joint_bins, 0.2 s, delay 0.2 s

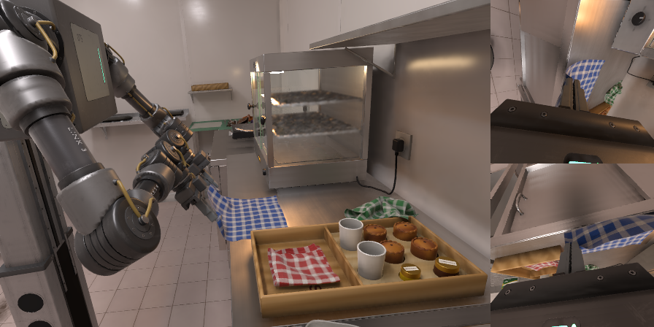R joints 25 26 -74 124 -11 -100 93, 388 -110 77, 55 -6 -84, 12 99 0, 2. L joints 31 30 -74 123 -41 -87 22, 415 117 77, 63 -7 -78, 77 -9 63, 2. Torso joints 944. Base. Camera 363 -861 456, 16 94 -30, 98 -19 -7

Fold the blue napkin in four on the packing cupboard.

128 129 125 128 127 128 132 5 128 128 126 128 127 128 131 0 128 128 128 128
